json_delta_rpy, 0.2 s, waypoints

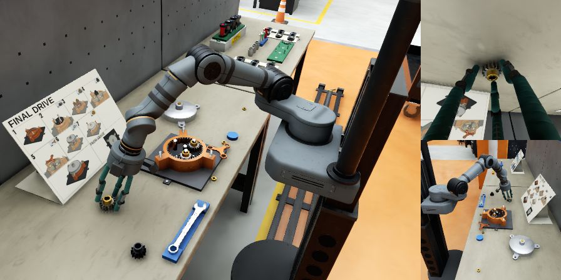R 576 376 28, 27 23 -93, -91 37 -18, 58. Base. Camera 59 974 818, 26 -77 -58, -92 -38 8

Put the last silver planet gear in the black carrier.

{"arm": {"position": {"x": 1.9, "y": 0.8, "z": 4.0}, "rotation": {"roll": -3.3, "pitch": 3.8, "yaw": -0.1}, "grip": 0.45}, "base": {"forward": 0.0, "left": -0.4, "turn_left": 0.0}}
